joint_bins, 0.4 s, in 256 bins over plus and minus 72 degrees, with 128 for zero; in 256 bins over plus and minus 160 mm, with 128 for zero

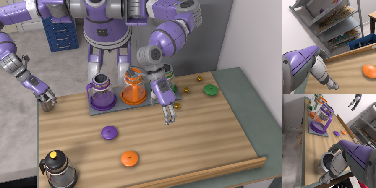R joints 95 78 -80 117 102 -49 -39, 422 -231 77, 0 0 -100, 37 93 0, 86, tips 15 -4 124, 24 97 125, 6 97 126, -10 40 66. L joints 146 48 -115 90 72 -77 78, 622 301 251, 0 0 -100, -82 -58 0, 86, tips 15 4 124, 24 -97 125, 6 -97 125, -10 -40 66. Torso joints 398. Base. Camera 1325 257 1125, -67 -3 -74, -4 100 0

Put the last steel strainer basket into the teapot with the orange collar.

128 128 128 128 128 128 128 191 127 135 128 128 122 128 128 123 128 128 128 128 128 128 128 128 128 128 128 227 128 128 128 128 128 128 128 128 128 128 128 128 128 128 128 128
